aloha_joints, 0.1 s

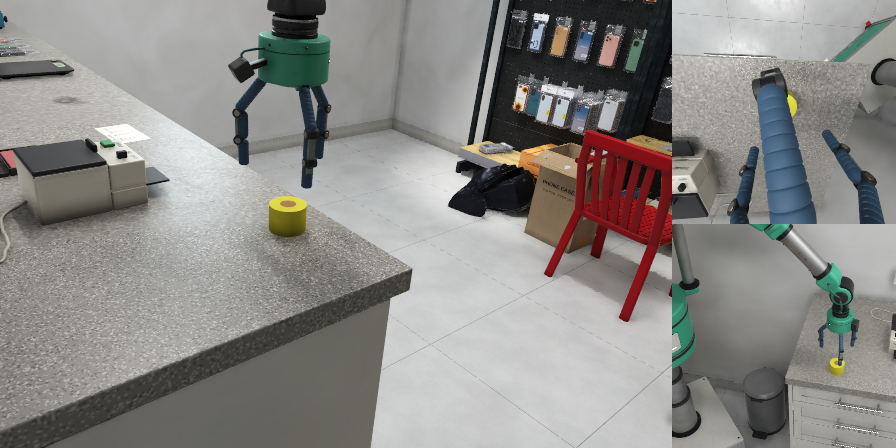R joints -48 33 28 75 0 43 48, 569 591 104, 0 0 -100, 0 -100 0, 128. Torso joints 278. Camera -241 453 422, 89 7 -45, 11 -99 7
[-0.832, 0.583, 0.491, 1.308, -0.001, 0.753, 0.832, 1.00, 0.278]

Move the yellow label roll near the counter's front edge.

[-0.832, 0.552, 0.473, 1.315, -0.001, 0.802, 0.832, 1.00, 0.278]
